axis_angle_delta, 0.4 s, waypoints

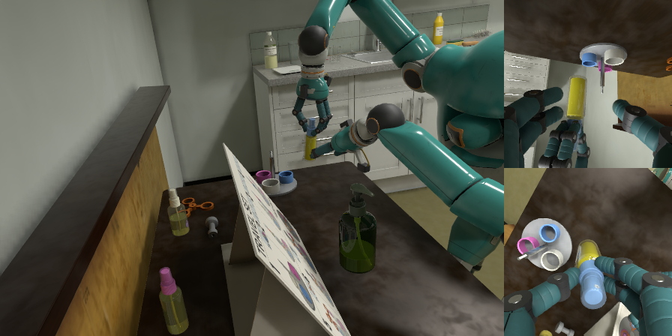R 420 -286 209, 1 -12 -99, -44 89 -11, 14, tips 0 -15 144, 12 15 145, -12 17 146. L 436 -189 174, 4 -85 -53, 100 5 0, 52, tips 0 35 146, 12 -34 146, -12 -34 147. Base. Camera 923 566 527, -32 -86 -39, -92 39 -11

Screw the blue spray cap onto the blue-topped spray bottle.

right position: 0.0 0.0 0.0; rotation: -0.59 0.67 -0.45 0.1; gripper: 0.0; thumb: 0.0 2.7 -1.6; index: 0.0 -2.2 -1.0; middle: 0.0 -2.5 -1.2
left position: 0.0 0.0 0.0; thumb: 0.0 0.0 0.0; index: 0.0 0.0 0.0; middle: 0.0 0.0 0.0
base: 0.1 -0.1 -1.2
